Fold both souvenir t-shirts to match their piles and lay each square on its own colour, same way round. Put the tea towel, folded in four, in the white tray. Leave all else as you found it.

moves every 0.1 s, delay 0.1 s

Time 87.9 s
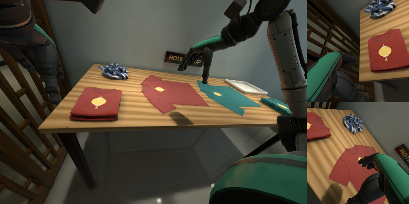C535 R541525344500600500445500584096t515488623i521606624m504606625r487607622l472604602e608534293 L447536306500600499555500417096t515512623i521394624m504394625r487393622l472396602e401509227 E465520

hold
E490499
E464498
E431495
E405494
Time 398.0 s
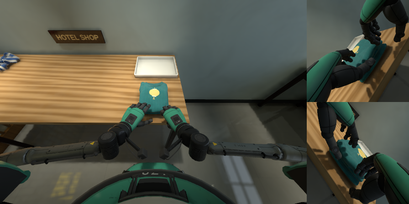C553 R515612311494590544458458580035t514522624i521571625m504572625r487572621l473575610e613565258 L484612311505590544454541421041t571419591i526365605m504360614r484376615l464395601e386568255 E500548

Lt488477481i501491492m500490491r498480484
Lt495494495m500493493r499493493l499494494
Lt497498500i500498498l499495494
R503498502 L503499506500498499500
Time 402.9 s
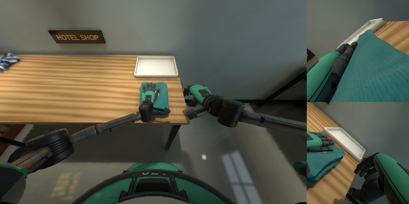C553 R542597330492593537481463591035t515522624i521571625m504572625r487572621l473575610e624544249 L497631354504590543494544410030t555396573i527355595m504347602r482355597l460377585e418585272 E500548

L498481500
L497468500499500502500
L494461499t500499500
L490461497t499498498e485487505
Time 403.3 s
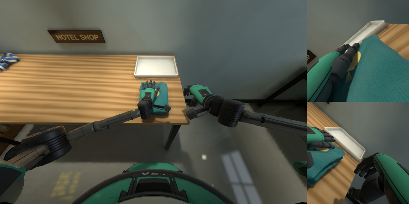C553 R542597329492593537481463591035t515522624i521571625m504572625r487572621l473575610e624544249 L496621353503591542493542409032t557398577i527356596m504347602r482356597l460378585e415582273 E500548

L483465496499501500500
L477467495499502500500t497498499
L473471495500502500500t497498499
L471474495500502500500t499499499
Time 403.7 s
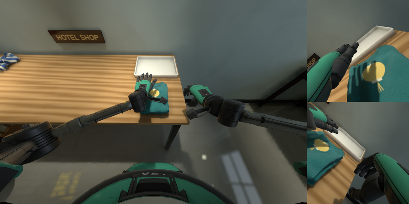C553 R542597329492593537481463591035t515522624i521571625m504572625r487572621l473575610e624544249 L488606351503591541491541409030t555396575i527356596m504347602r482356597l460378585e405576272 E500548

L469477494500502500500t499499499
L466479495500502500500e468477487
L464483495500502501500e468474484
L463486496500502500500e470474481
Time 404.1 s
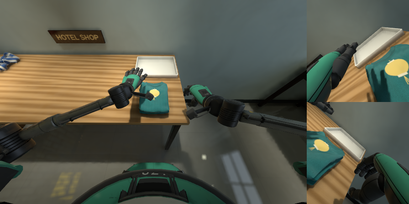C553 R542597329492593537481463591035t515522624i521571625m504572625r487572621l473575610e624544249 L475597349504591541489542410029t554395574i527356596m504347602r482356597l460378585e392566267 E500548

L468490497
L476494497499501500500t501501500
L486496499
hold
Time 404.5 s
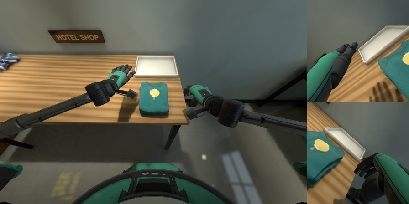C553 R542597329492593537481463591035t515522624i521571625m504572625r487572621l473575610e624544249 L463593348505591541487541410029t554396574i527356596m504347602r482356597l460378585e384559260 E500548

L499500500
hold
hold
Lt506503502i500503504m500501501
Lt521524515i498510511m500509508r501503504l500500501
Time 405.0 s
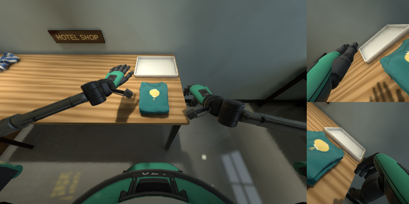C553 R542597329492593537481463591035t515522624i521571625m504572625r487572621l473575610e624544249 L462593348505591541487541410030t557397574i527357597m504347602r482356597l460378585e383559260 E500548

Lt519553534i496524521m500520516r502512512l502501503
Lt492580545i495532523m500530518r504521517l506509510
Lt447590535m500533513r504532519l509515514
Lt447565518i498516508m500527508l509515513
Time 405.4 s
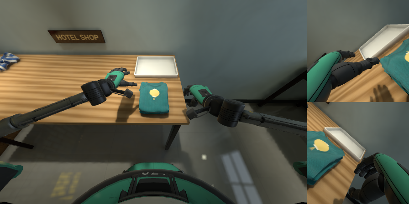C553 R542597329492593537481463591035t515522624i521571625m504572625r487572621l473575610e624544249 L462593348505591541487541410077t557475622i522388622m504379622r486378615l466386594e383559260 E500548

Lt461535501r502515506l506511508
Lt485514497i500503501l503505504
Lt492506498r500502501
B500501500
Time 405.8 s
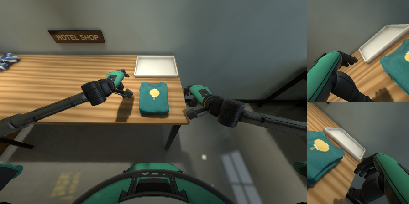C553 R542597329492593537481463591035t515522624i521571625m504572625r487572621l473575610e624544249 L462593348505591541487541410096t518511623i521397625m504394626r488392621l472396602e383559260 E500548

B500504500
B501508500
B501512500
B501515500
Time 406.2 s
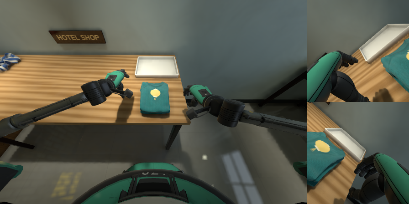C553 R542597329492593537481463591035t515522624i521571625m504572625r487572621l473575610e624544249 L462593348505591541487541410096t516512623i521398625m504394626r487393622l472396602e383559260 E500548

B502519500
B502523500
B502526499
B503529499
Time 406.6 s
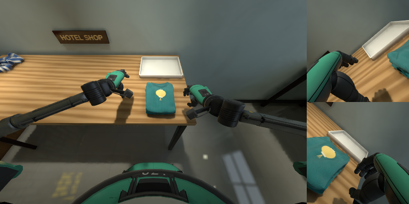C553 R542597329492593537481463591035t515522624i521571625m504572625r487572621l473575610e624544249 L462593348505591541487541410096t516512623i521398625m504394626r487393622l472396602e383559260 E500548

B503533500
B503537500
B504540500
B504543500
